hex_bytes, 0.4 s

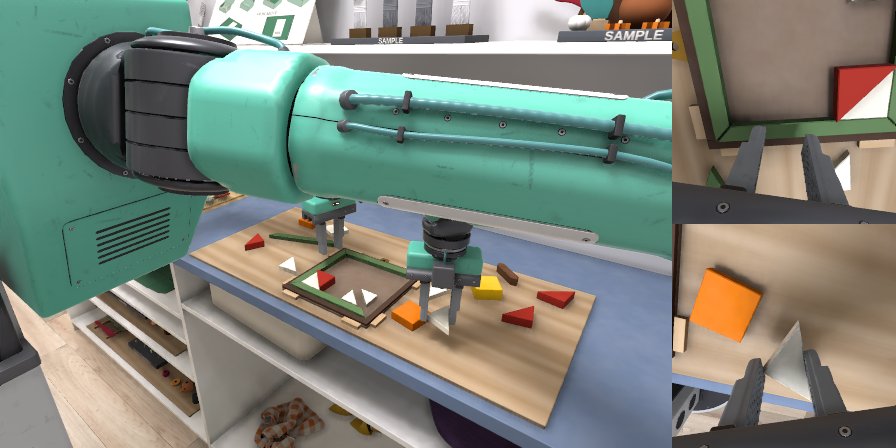R 160 420 566, -1 100 0, 97 1 -24, 35. L -21 417 817, 0 100 0, -79 0 -61, 32. Base. Camera 484, -1 41 91, 100 2 0

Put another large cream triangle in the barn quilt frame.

A8A4D28067EE7F76B5C4439274E8437FE80A473B5D800800800
